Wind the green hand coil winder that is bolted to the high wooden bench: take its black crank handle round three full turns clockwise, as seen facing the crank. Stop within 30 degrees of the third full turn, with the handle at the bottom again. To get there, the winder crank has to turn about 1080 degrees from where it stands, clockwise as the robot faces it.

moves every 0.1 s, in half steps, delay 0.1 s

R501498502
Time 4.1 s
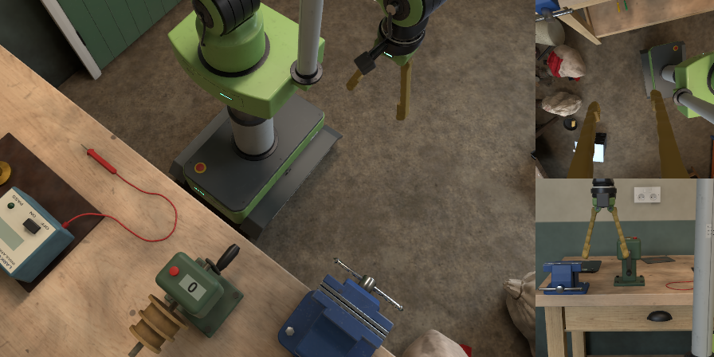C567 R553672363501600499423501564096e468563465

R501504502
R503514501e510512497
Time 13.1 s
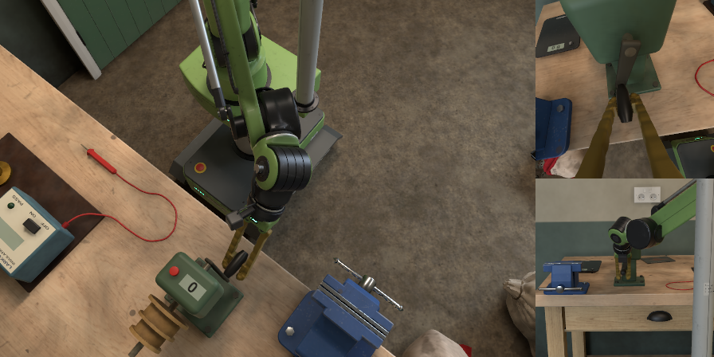C567 R483713289462579452422501563020e481597443

R538408475
R524398488
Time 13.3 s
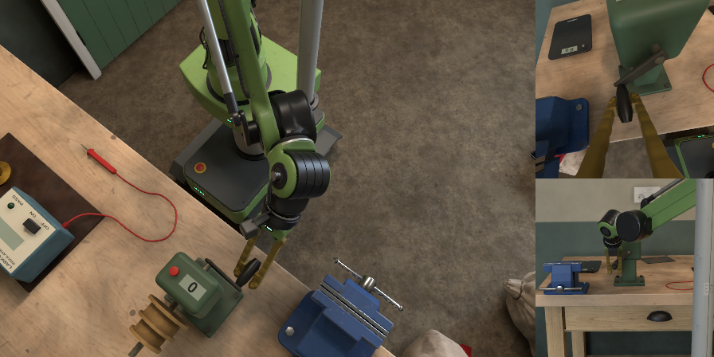C567 R489706284462579452423501563020e482597442

R500392506
R480394523
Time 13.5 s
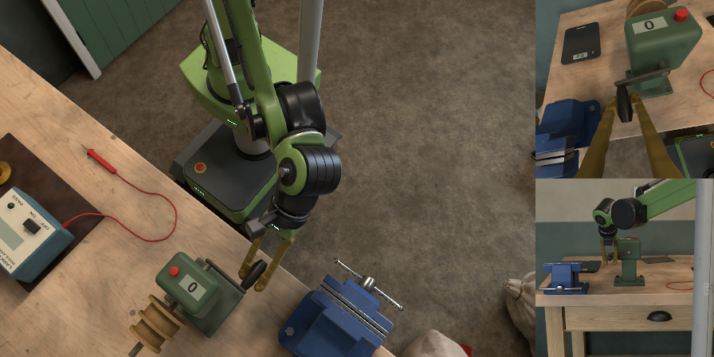C567 R491696283462579453423501563021e481597444

R458408541
R443426552
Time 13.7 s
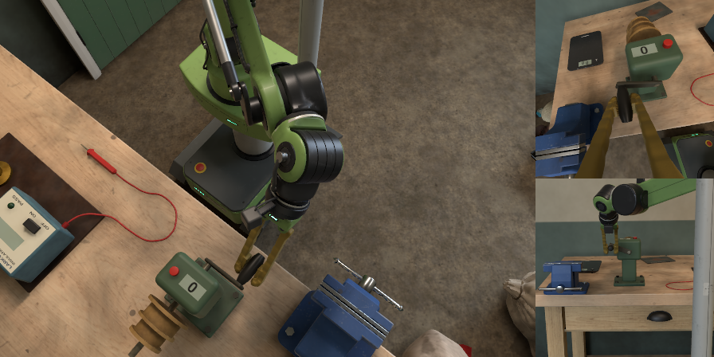C567 R490685284462580452422501563020e479597450

R441456552
R448478546
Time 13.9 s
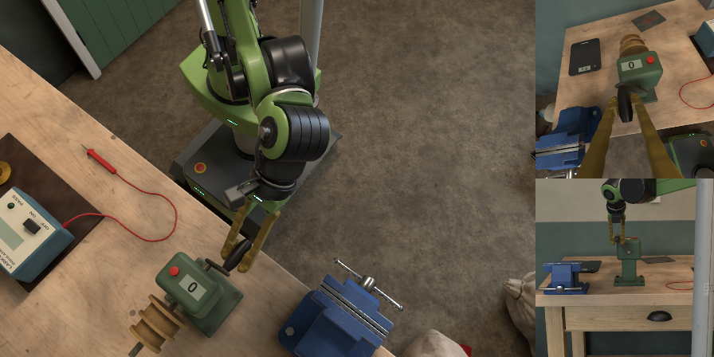C567 R484677289463580452422501563019e477597458

R471492528
hold
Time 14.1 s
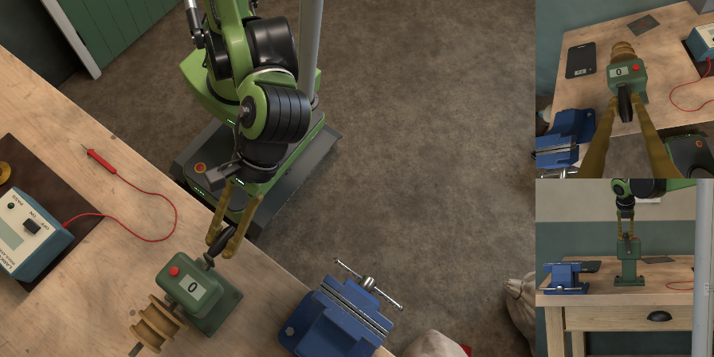C567 R478674294463579452422502563020e476597465

R499498504
hold
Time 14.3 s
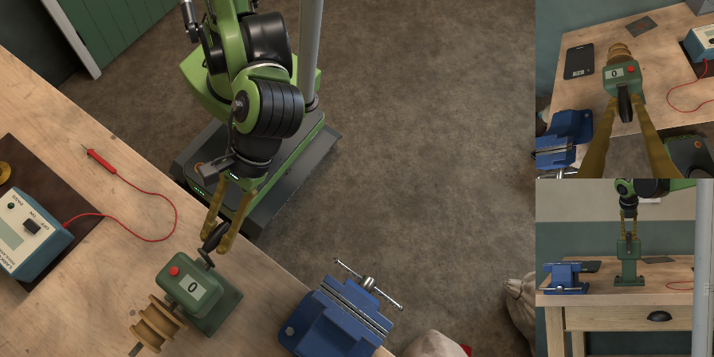C567 R477674295462579452422501563019e476597466

R496500508
R480502521
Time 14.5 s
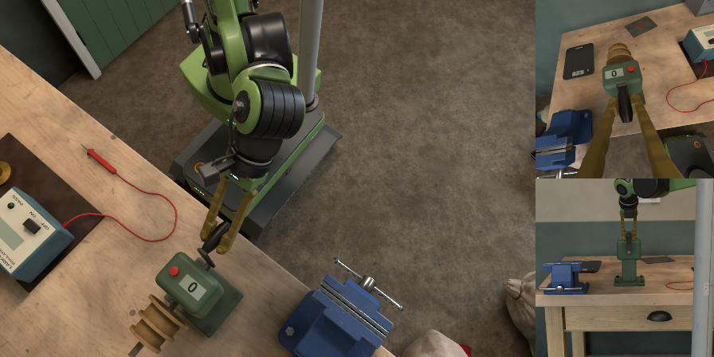C567 R477674295462579452422501563019e476597466

R459510536
R446530547
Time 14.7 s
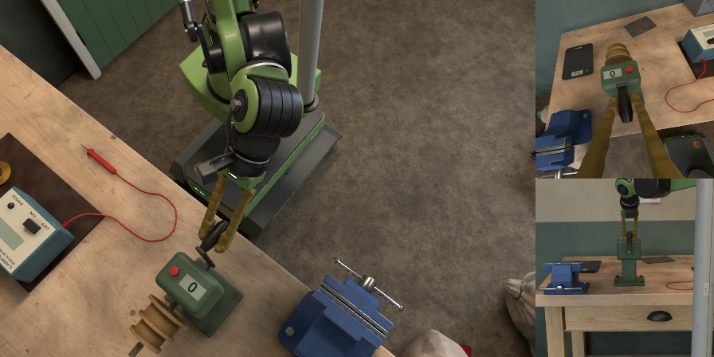C567 R475674296462579452422501563020e476597468

R444552549
R456572539
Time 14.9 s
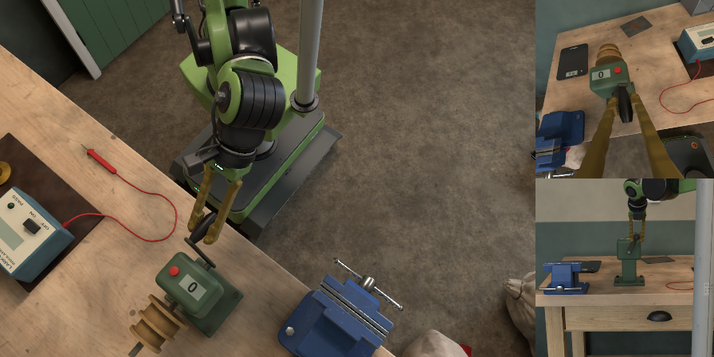C567 R469677301463579452422502563020e475598473

R471590528
R492598509
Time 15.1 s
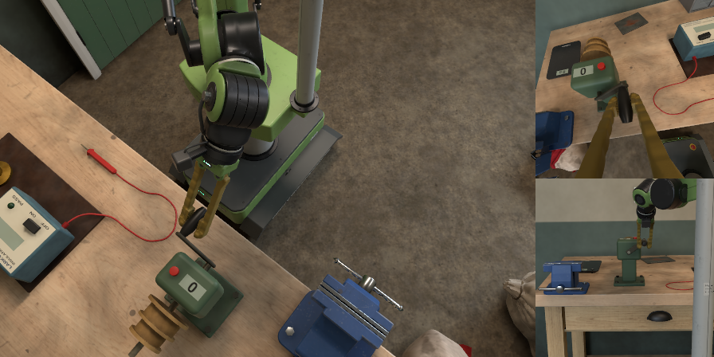C567 R464685305462579451422501563020e476599476

R514602491
R536596474
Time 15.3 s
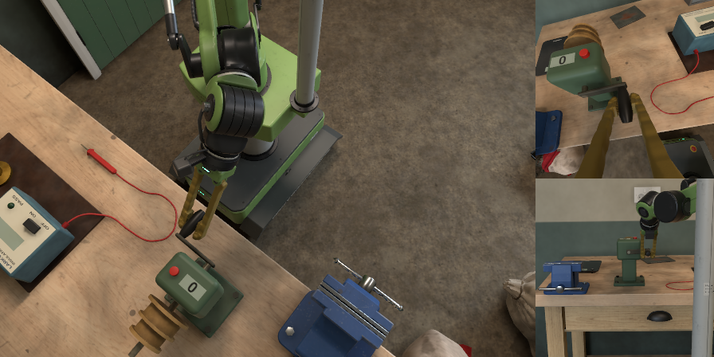C567 R462695306461579452422501563020e476598473

R552582460
R566556449
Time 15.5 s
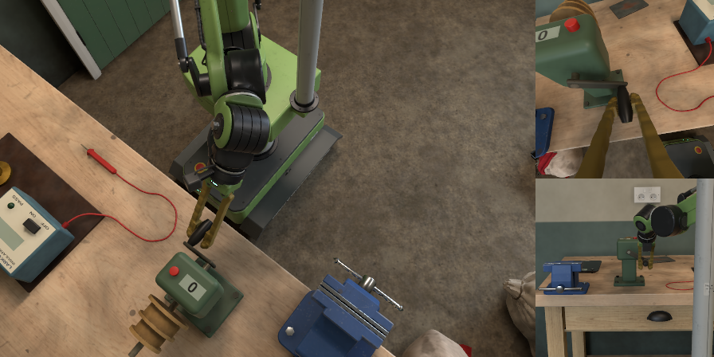C567 R465706304462578451422501563020e477597465

R576532442
R579502439
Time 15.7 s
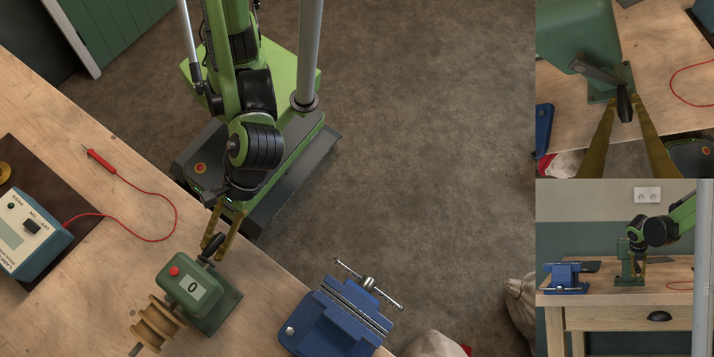C567 R472713299462578451422501563020e478597455

R578474441
R568444451
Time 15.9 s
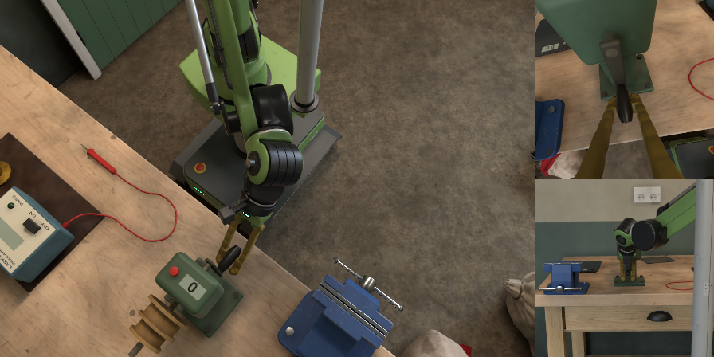C567 R480715292462579452423501563020e480597446

R556424459
R538406475
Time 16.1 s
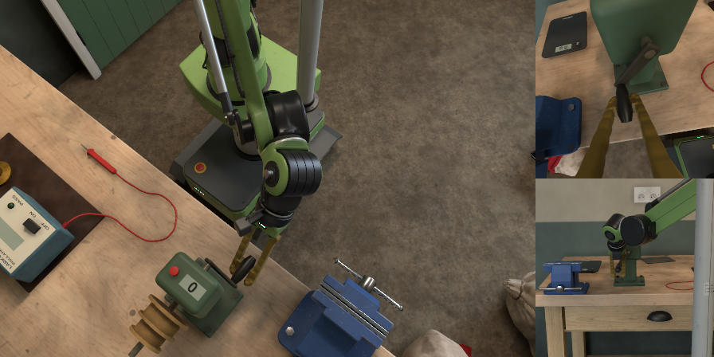C567 R487710286462579452423501563020e482597442

R518394490
R495392510
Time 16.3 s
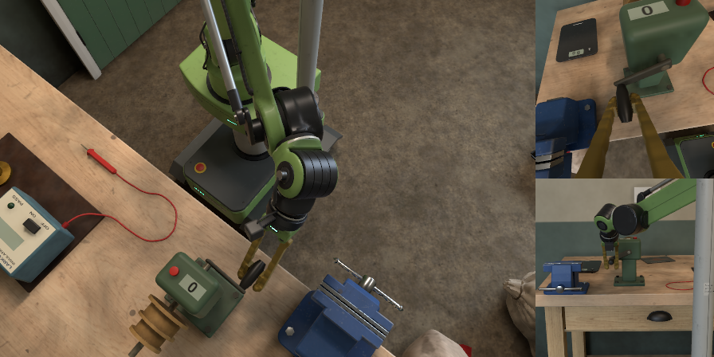C567 R491700283462579452422501563020e482597443

R476394524
R455410542
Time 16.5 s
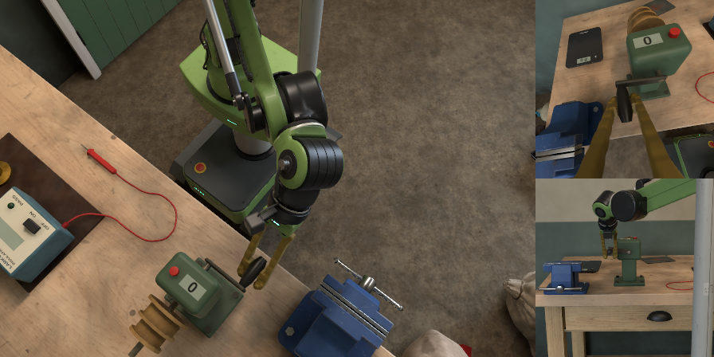C567 R491689283463579452422502563020e480597447

R440428555
R428456563
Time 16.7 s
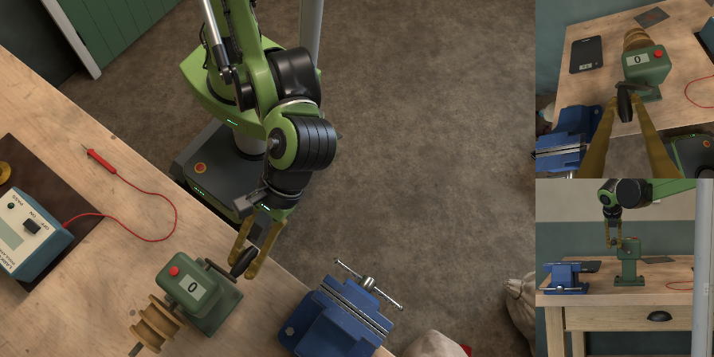C567 R487680287463579452422502563020e478597455

R423482567
R426516564
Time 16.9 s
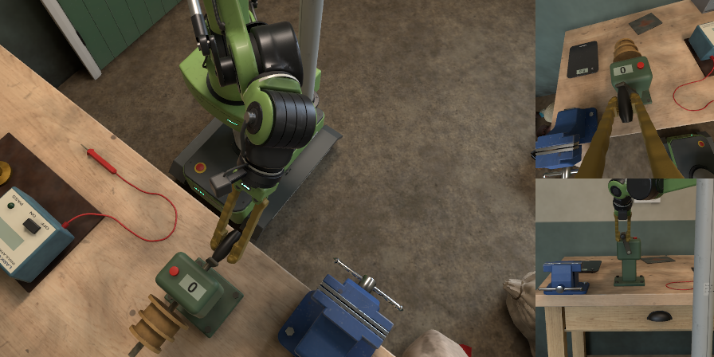C567 R479675293463579452422502563020e476597463

R433542559
R448566546
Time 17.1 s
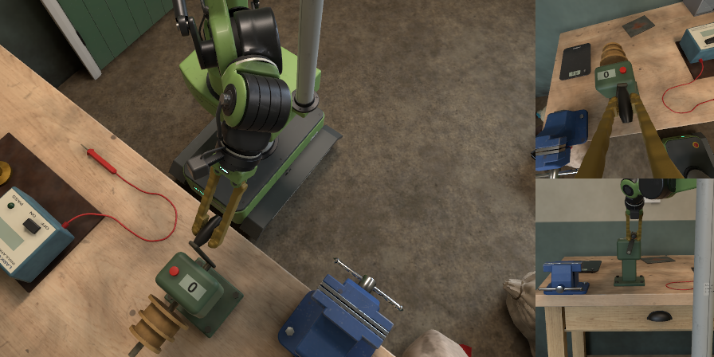C567 R471676299463579451422502563019e475598471

R461582536
R483594518
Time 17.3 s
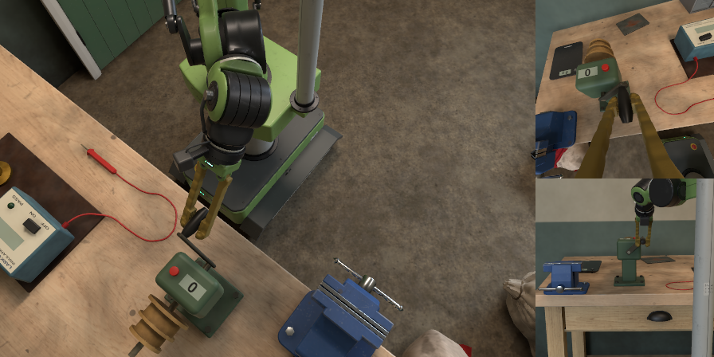C567 R465683304462579451422502563020e476599476

R503602501
R526598481
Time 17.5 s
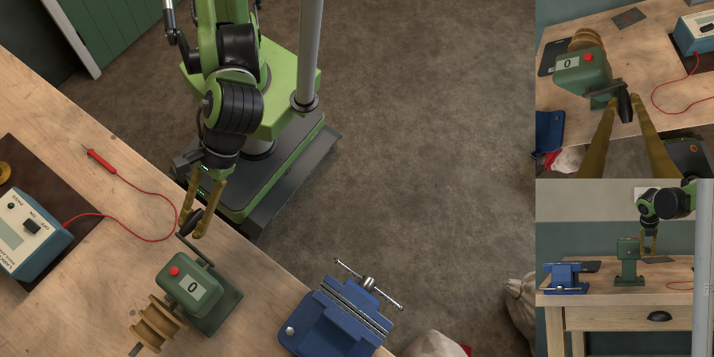C567 R462693306462579451422502563020e476598475

R544590467
R555566457
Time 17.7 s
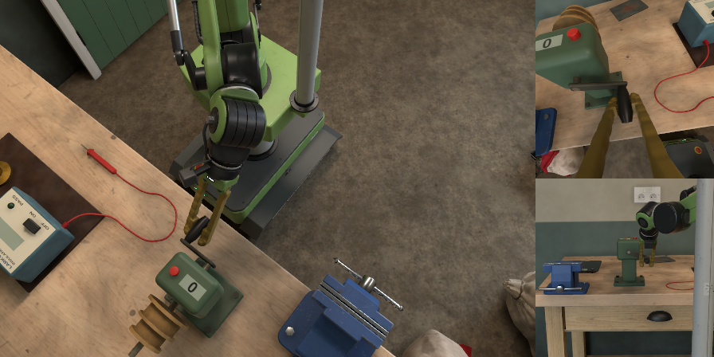C567 R464704305462579451422502563020e477597468

R559542456
R551520463
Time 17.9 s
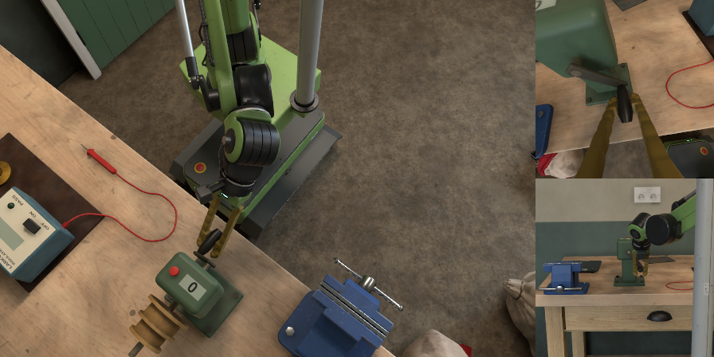C567 R469712300462578451422501563020e478597458

R540506473
R523500486
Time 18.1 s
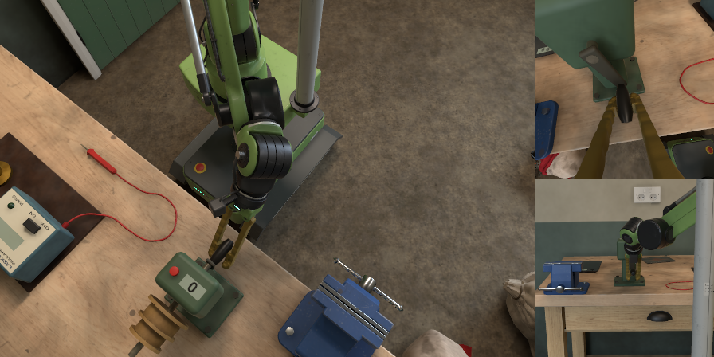C567 R475715296462579451422501563020e479597451

hold
hold
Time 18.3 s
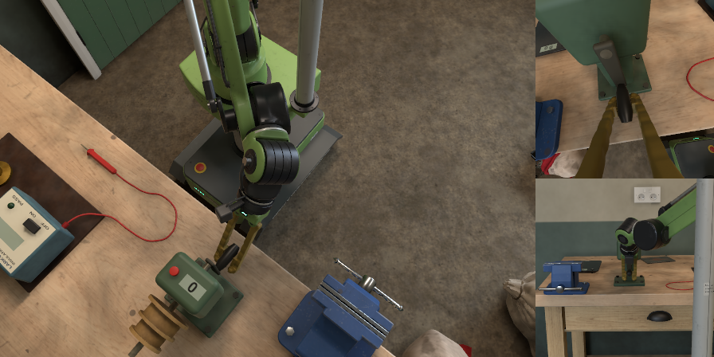C567 R477715294462579452422501563020e480597448

hold
R501498502500500500500
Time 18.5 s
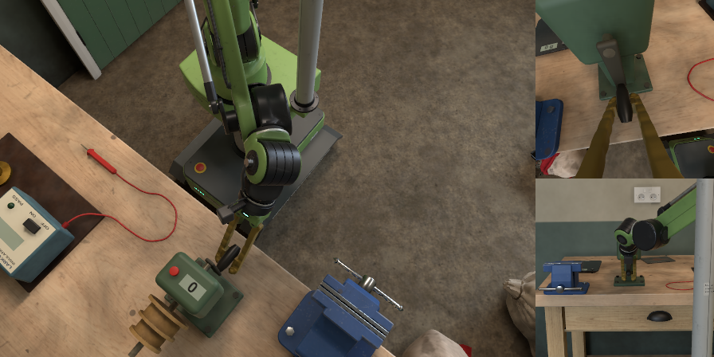C567 R477715294462579452422501563019e480597448

hold
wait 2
R503498501500500500510
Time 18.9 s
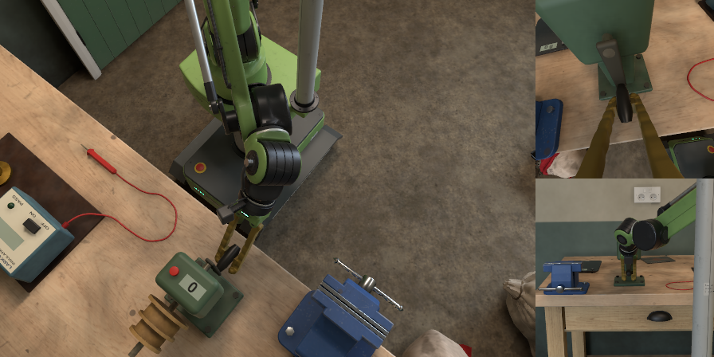C567 R477715294462579452422501563019e480597448

hold
hold
